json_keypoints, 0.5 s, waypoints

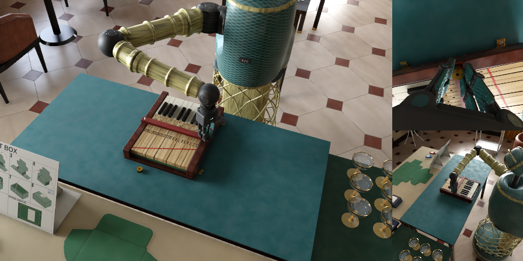R 607 -78 894, -1 -1 -100, 83 -56 0, 23. Base. Camera 1642 158 2050, -66 -18 -73, -28 96 2
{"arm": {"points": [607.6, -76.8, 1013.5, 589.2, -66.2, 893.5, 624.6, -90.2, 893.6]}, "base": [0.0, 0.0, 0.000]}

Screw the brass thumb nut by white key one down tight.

{"arm": {"points": [607.7, -77.0, 1014.4, 608.6, -61.2, 894.1, 606.8, -96.6, 894.6]}, "base": [0.0, 0.1, 0.001]}
